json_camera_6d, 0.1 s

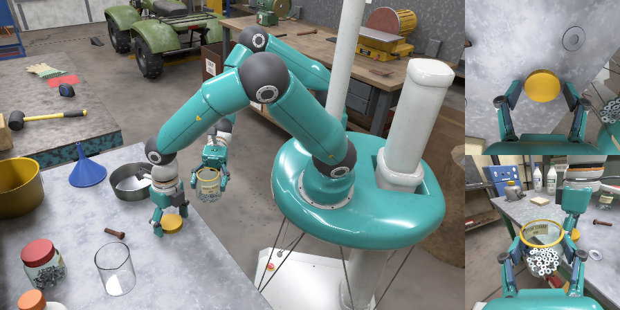R -67 83 916, -14 72 -68, -99 -8 12, 69. L -161 180 884, 0 83 56, 63 -44 64, 76. Camera 657, 0 -83 -56
{"right": {"position": [-0.067, 0.083, 0.916], "rotation": [-0.032, -0.692, -0.722, -0.990, -0.080, 0.120], "gripper": 0.069}, "left": {"position": [-0.161, 0.180, 0.884], "rotation": [-0.779, -0.356, 0.517, 0.627, -0.438, 0.644], "gripper": 0.076}}

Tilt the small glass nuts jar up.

{"right": {"position": [-0.066, 0.082, 0.916], "rotation": [-0.031, -0.692, -0.721, -0.990, -0.080, 0.120], "gripper": 0.060}, "left": {"position": [-0.163, 0.167, 0.878], "rotation": [-0.773, -0.379, 0.508, 0.634, -0.437, 0.638], "gripper": 0.077}}
